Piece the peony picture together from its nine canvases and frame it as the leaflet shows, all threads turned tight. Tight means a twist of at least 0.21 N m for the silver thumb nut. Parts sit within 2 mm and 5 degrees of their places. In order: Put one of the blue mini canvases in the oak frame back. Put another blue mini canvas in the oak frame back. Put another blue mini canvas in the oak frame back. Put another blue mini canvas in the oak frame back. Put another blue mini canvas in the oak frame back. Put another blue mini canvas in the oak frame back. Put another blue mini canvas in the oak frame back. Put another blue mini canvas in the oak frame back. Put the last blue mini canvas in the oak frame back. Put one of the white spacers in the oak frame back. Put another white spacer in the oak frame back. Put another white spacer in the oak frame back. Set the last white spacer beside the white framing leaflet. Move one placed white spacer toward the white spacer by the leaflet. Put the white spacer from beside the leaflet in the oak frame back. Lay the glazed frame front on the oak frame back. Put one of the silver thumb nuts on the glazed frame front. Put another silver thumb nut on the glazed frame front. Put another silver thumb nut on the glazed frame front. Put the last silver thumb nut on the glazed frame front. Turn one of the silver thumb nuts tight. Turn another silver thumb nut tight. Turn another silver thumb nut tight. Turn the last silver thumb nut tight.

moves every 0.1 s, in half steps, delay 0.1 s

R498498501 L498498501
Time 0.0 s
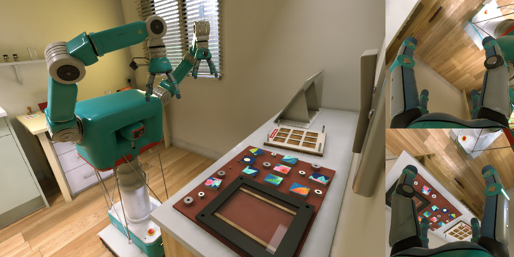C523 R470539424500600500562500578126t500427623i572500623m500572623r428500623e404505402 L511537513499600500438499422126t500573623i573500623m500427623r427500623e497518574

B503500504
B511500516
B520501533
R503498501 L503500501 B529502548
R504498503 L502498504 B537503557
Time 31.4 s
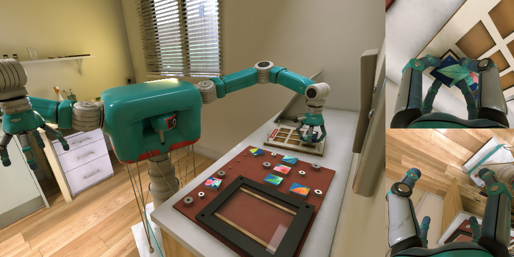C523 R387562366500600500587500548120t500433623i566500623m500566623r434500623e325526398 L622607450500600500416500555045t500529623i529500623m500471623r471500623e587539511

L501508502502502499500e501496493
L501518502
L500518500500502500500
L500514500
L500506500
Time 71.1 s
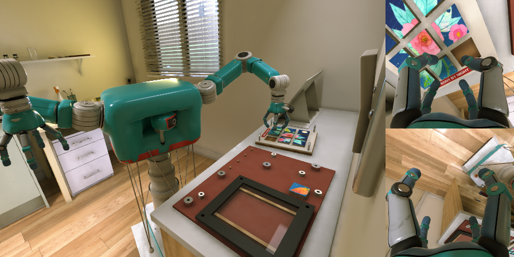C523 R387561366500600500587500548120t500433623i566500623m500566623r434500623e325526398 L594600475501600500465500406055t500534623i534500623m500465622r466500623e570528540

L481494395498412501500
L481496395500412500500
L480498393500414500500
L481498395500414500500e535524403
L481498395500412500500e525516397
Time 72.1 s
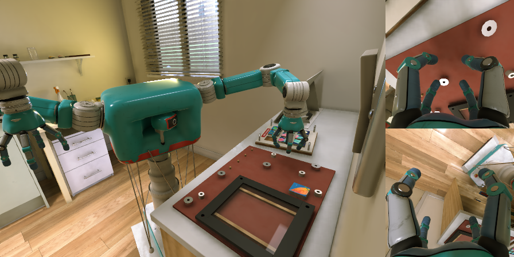C523 R387561366500600500587500548120t500433623i566500623m500566623r434500623e325526398 L585598420499600501593501463056t500535623i535500623m500465622r465500623e589541488

L481498395497414499500
L482500397498414501500
L483506403500416500500
L483512412499424498500
L486522435499446498500
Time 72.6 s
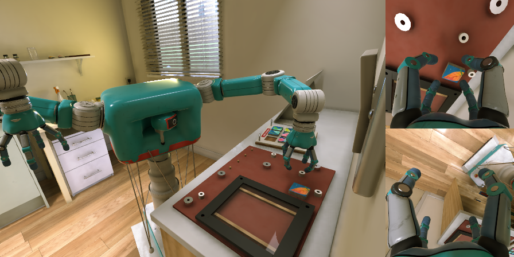C523 R387562366500600500587500548120t500433623i566500623m500566623r434500623e325526398 L579599388499600501586501551056t500535623i535500623m500465622r465500623e581544459

L494528463497468499500
L499520485497486499500
L499504498500496500500
L498496501500500500500
hold
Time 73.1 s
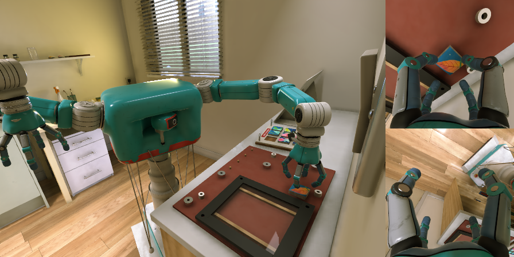C523 R387562366500600500587500548120t500433623i566500623m500566623r434500623e325526398 L578604378499600500568500573056t500535623i535500623m500465622r465500623e575548449

L501498502
L501508502
L498520501499500498500
L498530501
L500532500t500497500i497500500m500503500r504500500
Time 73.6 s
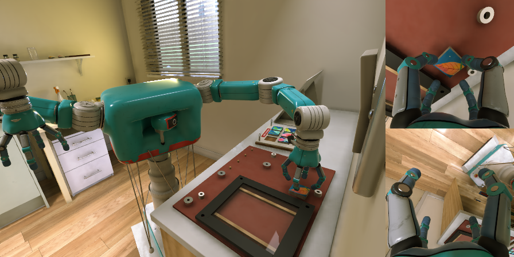C523 R387562366500600500587500548120t500433623i566500623m500566623r434500623e325526398 L578607378500600500568500573056t500535623i535500623m500465622r465500623e575549449

L500526500t500496500i496500500m500504500r505500500
L499518503t500496500
L499508503t500496500i496500500m500504500r505500500
Lt500496500i496500500m500504500r504500500
Lt500496500m500501500r505500500
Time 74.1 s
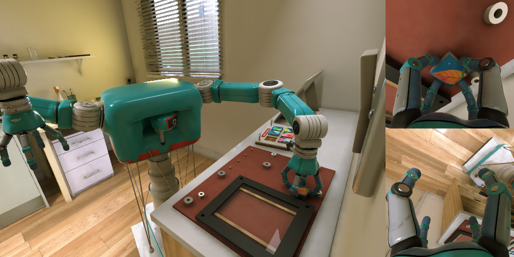C523 R387562366500600500587500548120t500433623i566500623m500566623r434500623e325526398 L578613378500600500568500573048t500530623i531500623m500469623r470500623e575552449

Lt500498499m500503499r504500498
Lt500494498i490500497m500510497r511500496
Lt500489496i484500495m500517495r516500494
L500494500i484500494m500516495
L501474502
L499452507
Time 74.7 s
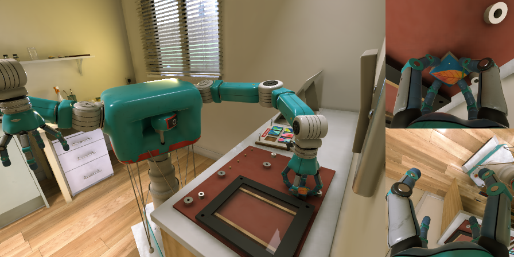C523 R387562366500600500587500548120t500433623i566500623m500566623r434500623e325526398 L578613378500600500568500573045t500529623i530500623m500471622r471500622e575552449

L502434530i485500495
L504430556500498500500
Re502500499 L508448586500496500500e541460583
L511474604500496500500e542466602
L512490613501494502500e538480611
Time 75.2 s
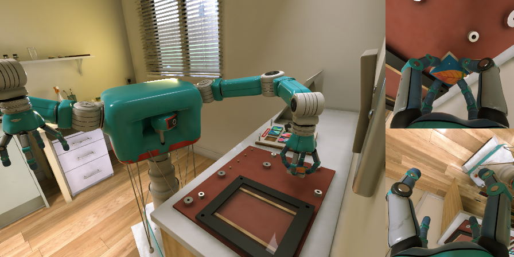C523 R387562366500600500587500549120t500433623i566500623m500566623r434500623e325526398 L579600386500600499568500574045t500529623i530500622m500471622r471500622e581543461

L513496615501494502500
L512496613501496502500
L512496613501496502500
L512498613500494500500
L512498613500494500500
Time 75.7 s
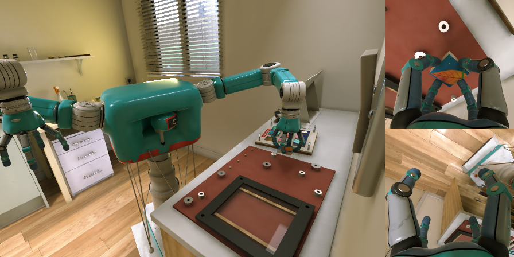C523 R387562366500600500587500548120t500433623i566500623m500566623r434500623e325526398 L582598420500600499564501577045t500529623i530500622m500471622r471500622e589538492

L512498613503496501500
L512498613503496501500
L513500615500496500500
L512504613500496500500
L511516603501496502500
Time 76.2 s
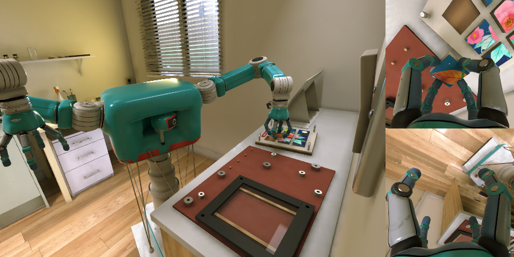C523 R387562366500600500587500548120t500433623i566500623m500566623r434500623e325526398 L586598452500600499560500580045t500529623i530500622m500471622r471500622e582533523

L509530588501496502500
L507538557
L503536528502498499500
L500522509
hold
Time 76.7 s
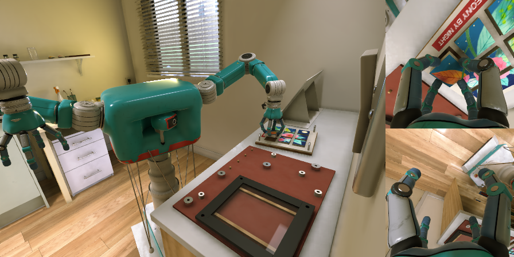C523 R387562366500600500587500548120t500433623i566500623m500566623r434500623e325526398 L588606471500600500558500582045t500529623i530500622m500471622r471500622e573529537

hold
hold
hold
L499510498
L498520496498500501500
L499520498
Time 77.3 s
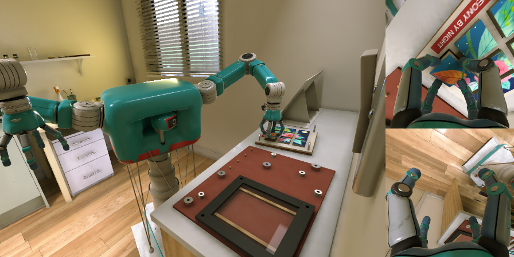C523 R387562366500600500587500548120t500433623i566500623m500566623r434500623e325526398 L588608471500600500557500582045t500529623i530500622m500471622r471500622e574530537

L500514500
hold
L500502500
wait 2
Lt500495499i492500498m500508498r508500498
L497498499t500501500i499500500m500501500r500500501
L496498500t500502500i501500500m500499500r498500500
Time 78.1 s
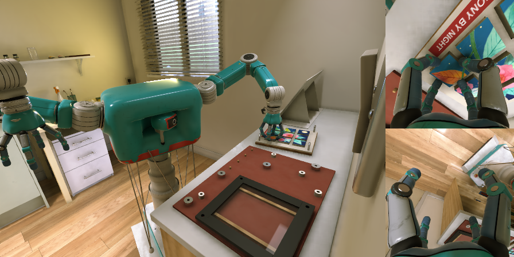C523 R387562366500600500587500548120t500433623i566500623m500566623r434500623e325526398 L587612471500600499557501582045t500529623i530500623m500471622r471500622e574530536

L495498498t500502500i502500500m500497500r497500500
L497496499m500498500
L497488499
L497468499e494502510
L496450493500504500500i496500500m500503500r503500500
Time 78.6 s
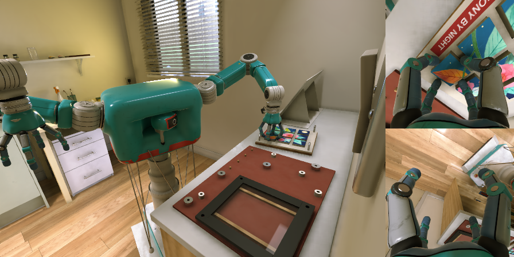C523 R387562366500600500587500548120t500433623i566500623m500566623r434500623e325526398 L587611470500600499557501582051t500533623i532500623m500468623r468500623e574530536

L491442462500516500500i492500500m500507500r507500500
L483444428502530499500t500495499i494500499m500506499r506500499
L477464399502540499500t500497500i498500500m500501500r502500500
L473486388500544500500t500493500i496500500m500504500r504500500
L474502389500542500500t500496501m500503501r503500501
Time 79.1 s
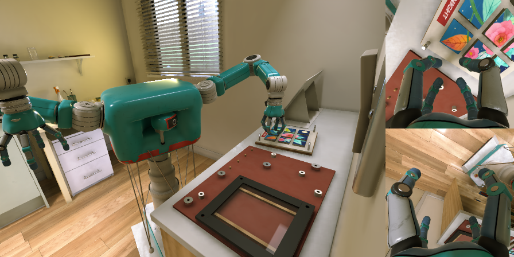C523 R387562366500600500587500548120t500433623i566500623m500566623r434500623e325526398 L583598456500600500573500569042t500529623i526500622m500473622r474500622e580532527

L476512402500540500500t500496501r504500501
L483524432500528500500t500499500i499500500m500501500r501500500e519514427
L491530462499516498500t500494498i492500498m500508498r508500498
L494518485t500497500i499500500m500502500r501500500
L498506496498502501500t500495498i495500498m500505498r506500498
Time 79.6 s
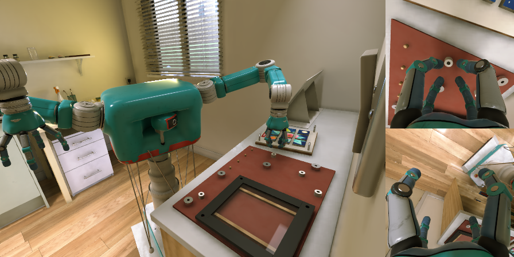C523 R387562366500600500587500548120t500433623i566500623m500566623r434500623e325526398 L578603434500600501590500544034t500524623i522500623m500477623r478500623e588537504

Lt500501501i502500501m500498501r498500501
L499496503i502500501
L499498503t500502501
L497508504
L497522504
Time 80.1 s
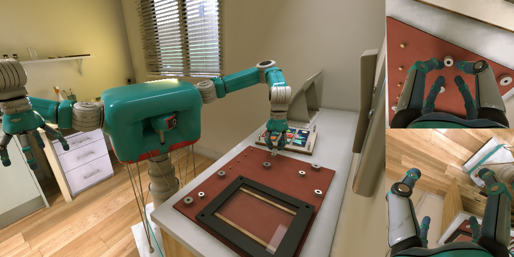C523 R387562366500600500587500548120t500433623i566500623m500566623r434500623e325526398 L578604433500600500590500543030t500522623i521500623m500478623r479500623e588538503

L496530502
L496534502t500496500i496500500m500504500r504500500
L496530502t500495500m500505500r505500500
L498520501t500495500i495500500r505500500
L498510501t500495500i495500500m500505500r506500500
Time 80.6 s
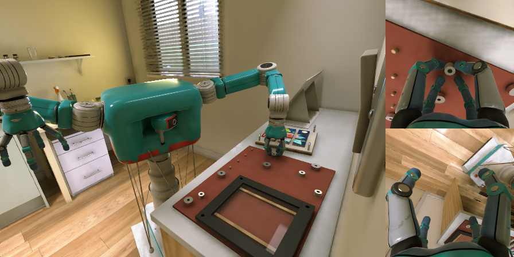C523 R387562366500600500587500548120t500433623i566500623m500566623r434500623e325526398 L577611434500600500590500543028t500521623i520500623m500479623r480500623e589541502

Lt500497500i497500500m500503500r502500500
Lt500496498i494500497m500506497r506500497
L501496502t500492496i489500494m500512494r512500494
Lt500489494i484500491m500516491r517500491
Li486500493m500515493r515500492
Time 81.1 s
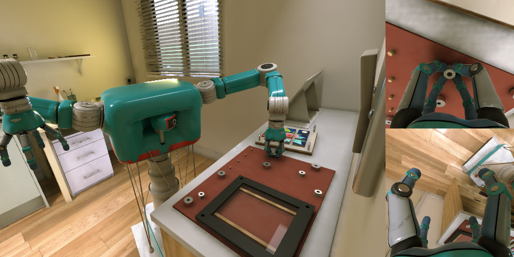C523 R387562366500600500587500548120t500433623i566500623m500566623r434500623e325526398 L577614434500600500590500543016t500515623i515500622m500485622r485500623e589541502

L500494500m500514493
L500476500
L504452503499498498500
L520434517499494498500
L542430532500490500500
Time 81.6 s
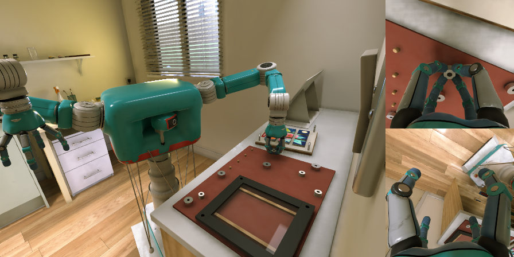C523 R387562366500600500587500548120t500433623i566500623m500566623r434500623e325526398 L578609434500600500590500543014t500514622i514500622m500486622r487500622e588539503

L567446546501486502500
L582472559503482501500
L592488565502480499500
L592496565499480498500
L592498565499480498500
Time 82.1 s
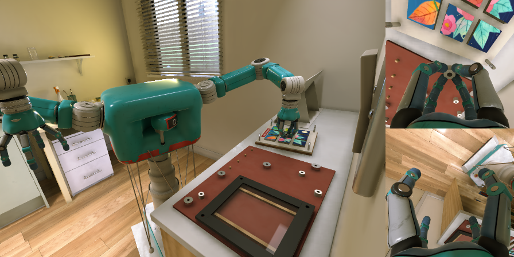C523 R387562366500600500587500548120t500433623i566500623m500566623r434500623e325526398 L594598445500600500584500554014t500514622i514500622m500486622r487500622e585535517

L590498566500480500500
L590498566500480500500
L592498565502480499500
L592498565502480499500
L590500564502480499500
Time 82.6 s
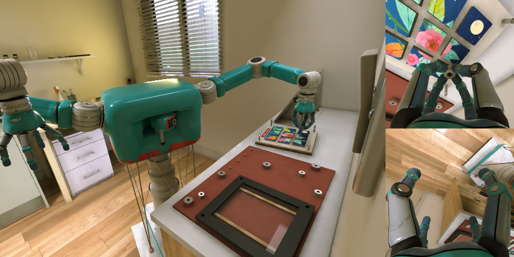C523 R387562366500600500587500548120t500433623i566500623m500566623r434500623e325526398 L619597463500600500572500569014t500514622i514500622m500486622r487500622e582535524

L584500562501482497500
L576502555499484498500
L560504541499486498500
L539506527502490499500e508504480
L519502515
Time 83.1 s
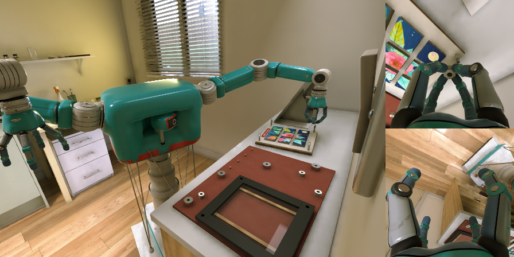C523 R387562366500600500587500548120t500433623i566500623m500566623r434500623e325526398 L644598480500600500558500581014t500514622i514500622m500486622r487500622e584538520

hold
hold
hold
L501508502
L501518502
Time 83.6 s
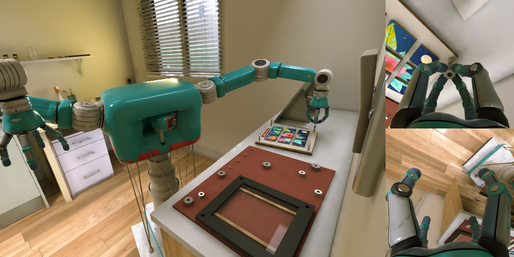C523 R387562366500600500587500548120t500433623i566500623m500566623r434500623e325526398 L646599481500600501557499582014t500514622i514500622m500486622r487500622e585537519

L499518503
L498512501
hold
L500500500
hold
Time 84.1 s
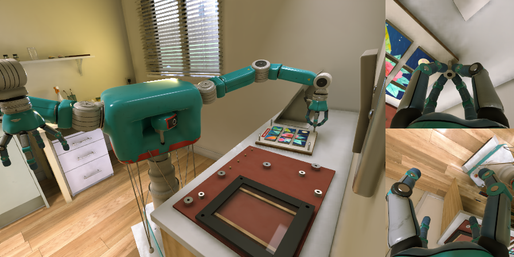C523 R387562366500600500587500548120t500433623i566500623m500566623r434500623e325526398 L646603482500600501557499582014t500514622i514500622m500486622r487500622e585538518

hold
L499514503
L499530503
L500534500
L500530500498500501500t500493497i490501495m500510495r511501495
L500516500t500498499i496500499m500504499r504500499
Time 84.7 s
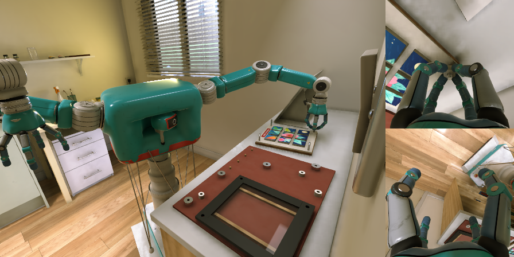C523 R387562366500600500587500548120t500433623i566500623m500566623r434500623e325526398 L646609482500600501557499582014t500513622i514500622m500486622r487500622e586540518

L500506500t500501500i501500500m500499500r499500500
Lt500502500i502500500m500498500r498500500
L498498501t500503500i503500500m500497500r497500500
L499494503
L501488502i502500500m500498500
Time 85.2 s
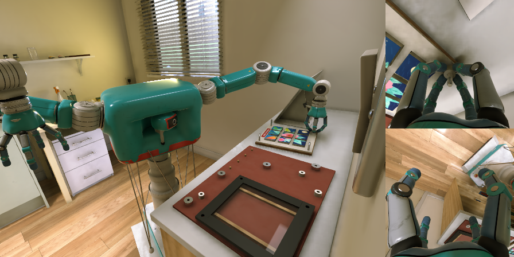C523 R387562366500600500587500548120t500433623i566500623m500566623r434500623e325526398 L646611482500600500557500582019t500516622i516500622m500484622r484500623e586541517

L500470500t500502500m500498500r497500500
L498452496t500504500i504500500m500496500r495500500
L485442476500504500500t500504501i504500501m500496501
L472444451500510500500
L460462424500516500500
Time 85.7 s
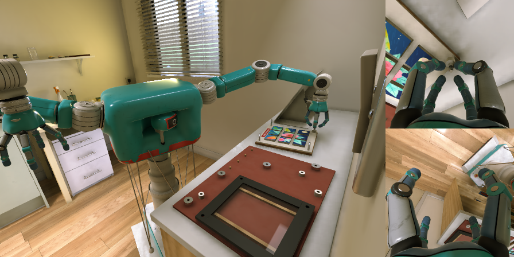C523 R387561366500600500587500548120t500433623i566500623m500566623r434500623e325526398 L645602479500600500558500582027t500520623i520500622m500480623r480500623e585538518

L451484406500520500500t500501500m500499500
L447496399500522500500i501500500m500499500
L446496397500522500500
L446496400500522500500
L447498399498520501500
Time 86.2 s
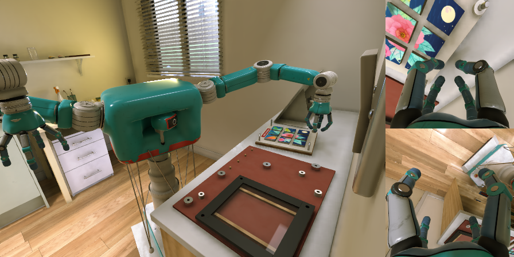C523 R387562366500600500587500548120t500433623i566500623m500566623r434500623e325526398 L632598455500600500572499570030t500522623i522500623m500478623r478500623e587538510

L446498400498520501500e509502435
L446496400500522500500
L446496400500522500500
L448498401500520500500
L448498401498520501500
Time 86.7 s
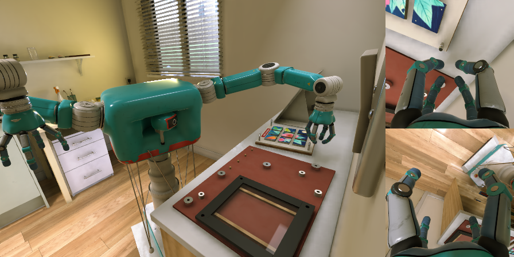C523 R387562366500600500587500548120t500433623i566500623m500566623r434500623e325526398 L619598429500600500583500555031t500522623i522500623m500478623r478500623e589540492

L446498400498522501500
L446498400500522500500
L446496400500520500500
L446498400499522498500
L447500402499522498500
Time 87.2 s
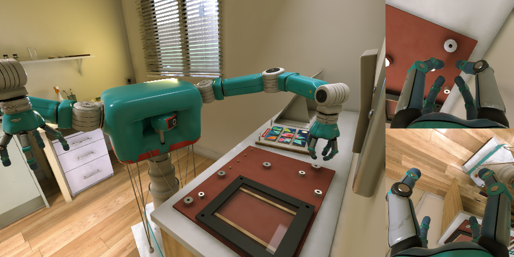C523 R387562366500600500587500548120t500433623i566500623m500566623r434500623e325526398 L603598399499600500593501536031t500522623i522500623m500478623r478500623e584543468

L450506409500520500500
L455514418498516501500
L469524444497512499500
L484526470499508498500
L494516488
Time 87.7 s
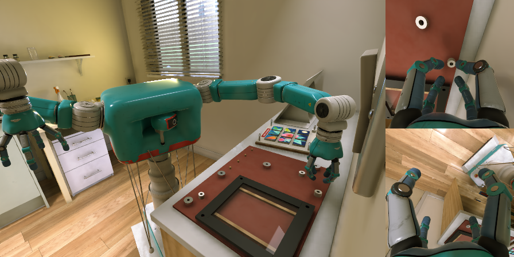C523 R387562366500600500587500548120t500433623i566500623m500566623r434500623e325526398 L590601375499600500598501519031t500522623i522500623m500478623r478500623e572547445

hold
hold
hold
hold
L501510502
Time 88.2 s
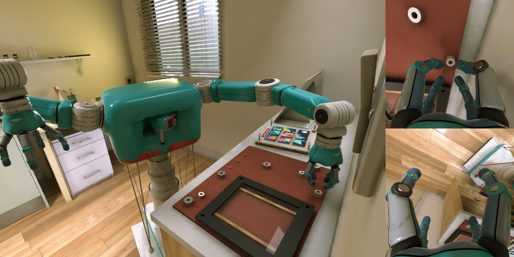C523 R387562366500600500587500548120t500433623i566500623m500566623r434500623e325526398 L590604374500600500598500518031t500522623i522500623m500478623r478500623e570549443

L501522502
L500532500
L500534500t500496500i496500500m500504500r503500500
L501528502t500495500i495500500m500505500r504500500
L501518502t500495500m500505500
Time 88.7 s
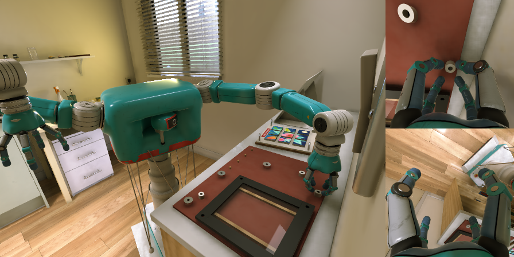C523 R387562366500600500587500548120t500433623i566500623m500566623r434500623e325526398 L590611374500600500598500518030t500522623i522500623m500478623r479500623e570553443

L498508501t500495500i495500500m500505500r504500500
L498502501t500496500i495500500m500504500r504500500
Lt500499500i498500500m500502500r502500500
Lt500496498i494500497m500507497r506500498
Lt500492496i489500494m500513494r511500495
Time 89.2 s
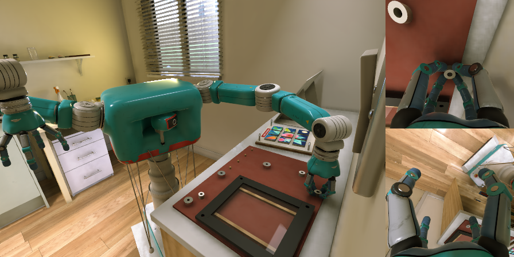C523 R387562366500600500587500548120t500433623i566500623m500566623r434500623e325526398 L590614374500600500598500518017t500515623i515500623m500484624r484500623e570554443

Lt500489494i485500492m500516491r515500492
L500492500
L501474502m500513493
L501454506500498500500
L508434523500492500500
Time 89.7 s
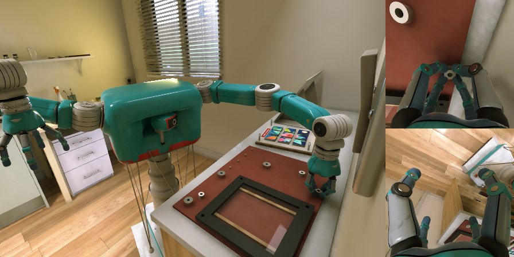C523 R387562366500600500587500548120t500433623i566500623m500566623r434500623e325526398 L590613373500600500598500518012t500513622i513500622m500487622r486500622e570553443

L517428545500484500500
L529446573500474500500
L537468593500468500500
L540486603501466502500
L540494603501464502500e537480602
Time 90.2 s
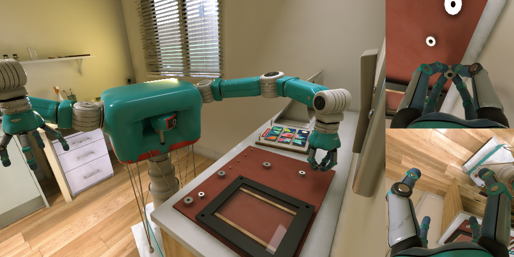C523 R387562366500600500587500548120t500433623i566500623m500566623r434500623e325526398 L596598388500600500593500536013t500513622i513500622m500486622r486500622e580544459

L540498603500464500500
L540498603500464500500
L541498605501464502500
L542496602501464502500
L539498597500466500500
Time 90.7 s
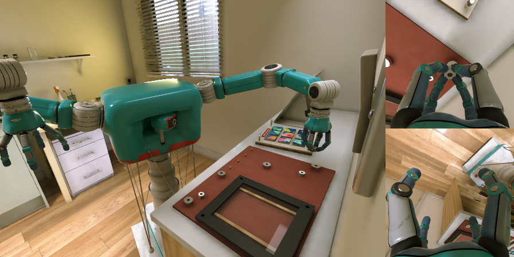C523 R387562366500600500587500548120t500433623i566500623m500566623r434500623e325526398 L607598417500600500576500565013t500513622i513500622m500486622r486500622e588540486

L534502586500470500500
L525506566500478500500
L516506544500486500500
L508502523
hold
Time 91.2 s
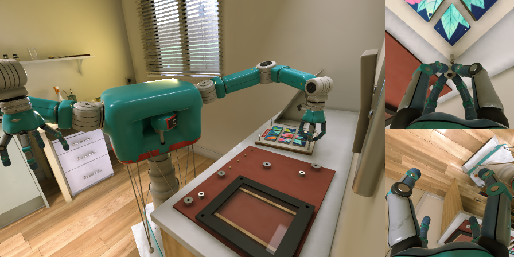C523 R387562366500600500587500548120t500433623i566500623m500566623r434500623e325526398 L615599437500600499557500582013t500513622i513500622m500486622r486500622e588538503

L500498500
hold
hold
L500496500500498500500
hold
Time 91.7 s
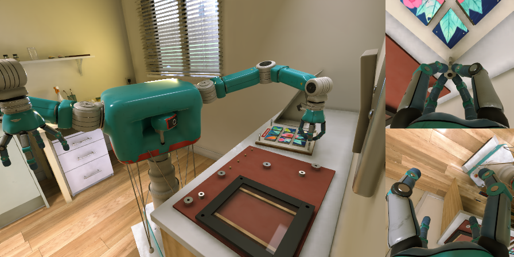C523 R387562366500600500587500548120t500433623i566500623m500566623r434500623e325526398 L616599438500600500557500582013t500513622i513500622m500486622r486500622e588538504

L498498501500500500500i488501494m500515492r514501492
hold
L500506504
L502516504
L502516504
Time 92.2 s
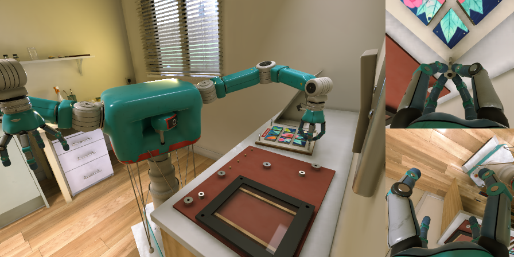C523 R387562366500600500587500548120t500433623i566500623m500566623r434500623e325526398 L616600438500600500557500582013t500513622i513500622m500487622r486500622e588538504

L501512502
L498504501
L498500501
hold
hold
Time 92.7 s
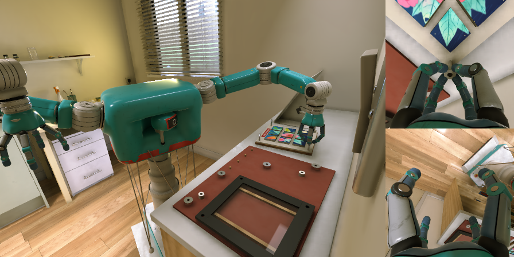C523 R387562366500600500587500548120t500433623i566500623m500566623r434500623e325526398 L616603438500600500557500582013t500513622i513500622m500487622r486500622e588539504

L500514500
L500530500
L498534501
L498528501t500493496i491501495m500511494r510501495
L498516501t500498499i497500499m500504499r504500499
